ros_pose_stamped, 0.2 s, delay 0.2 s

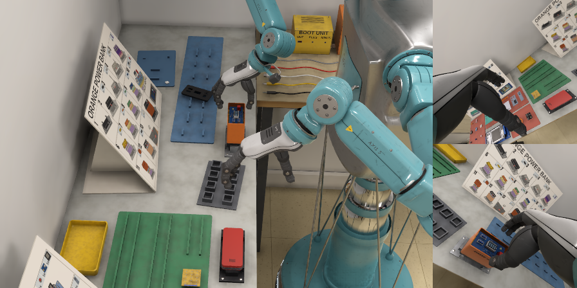R 399 -99 954, -1 1 -100, 98 -17 -1, 63, tips 15 8 124, 24 86 126, 6 86 125. L 393 409 1180, 0 0 -100, -100 0 0, 96, tips 15 12 123, 21 -106 124, 4 -106 125. Base. Camera 518 1210 1997, -4 -74 -67, -100 5 1
right_pose: {position: {x: 0.3987, y: -0.0987, z: 0.9542}, orientation: {x: -0.766, y: -0.643, z: 0.000, w: 0.005}}
right_gripper: {position: 0.0627}
right_thumb: {thumb_x: 0.0146, thumb_y: 0.0079, thumb_z: 0.1245}
right_index: {index_x: 0.0235, index_y: 0.0855, index_z: 0.1256}
right_middle: {middle_x: 0.0061, middle_y: 0.0857, middle_z: 0.1254}
left_pose: {position: {x: 0.3934, y: 0.4092, z: 1.1795}, orientation: {x: -0.707, y: 0.707, z: -0.001, w: 0.001}}
left_gripper: {position: 0.0960}
left_thumb: {thumb_x: 0.0151, thumb_y: 0.0120, thumb_z: 0.1231}
left_index: {index_x: 0.0212, index_y: -0.1056, index_z: 0.1243}
left_middle: {middle_x: 0.0041, middle_y: -0.1062, middle_z: 0.1253}
base: {forward: 0.0000, left: 0.0000, turn_left: 0.000}

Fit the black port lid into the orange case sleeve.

right_pose: {position: {x: 0.4133, y: -0.1303, z: 0.9555}, orientation: {x: -0.853, y: -0.522, z: -0.005, w: 0.001}}
right_gripper: {position: 0.0631}
right_thumb: {thumb_x: 0.0147, thumb_y: 0.0073, thumb_z: 0.1245}
right_index: {index_x: 0.0235, index_y: 0.0859, index_z: 0.1256}
right_middle: {middle_x: 0.0060, middle_y: 0.0859, middle_z: 0.1254}
left_pose: {position: {x: 0.3935, y: 0.4091, z: 1.1794}, orientation: {x: -0.707, y: 0.707, z: 0.000, w: 0.000}}
base: {forward: 0.0001, left: 0.0001, turn_left: 0.000}
